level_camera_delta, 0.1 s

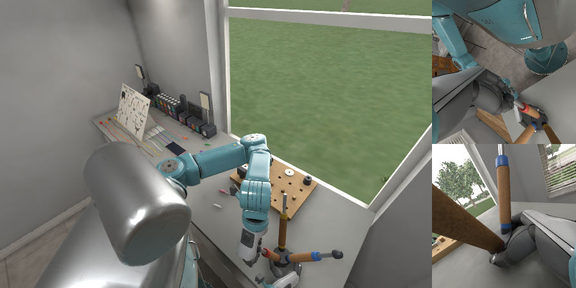R 201 846 306, 6 37 93, 100 0 -6, 60, tips 15 9 124, 24 85 126, 7 84 125. L 78 620 250, 38 90 22, 48 -40 78, 15, tips 15 -30 124, 23 -61 126, 6 -60 126. Base. Camera 863, -4 65 76, 100 6 0

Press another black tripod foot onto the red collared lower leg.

R500500500500500500485t501521498i499491500m500490499 L502505501501500501486t501499500i500501499m500500499
